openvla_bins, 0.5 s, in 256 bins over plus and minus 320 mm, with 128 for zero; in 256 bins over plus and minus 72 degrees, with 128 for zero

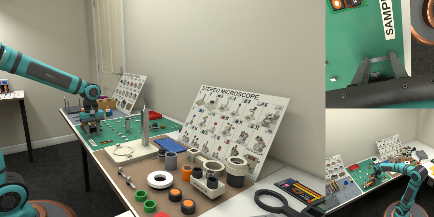R -359 132 1069, 0 97 25, -82 14 -56, 41. Base. Camera 1182, 0 -97 -24

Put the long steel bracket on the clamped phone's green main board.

126 128 127 128 128 128 97 128 128 128
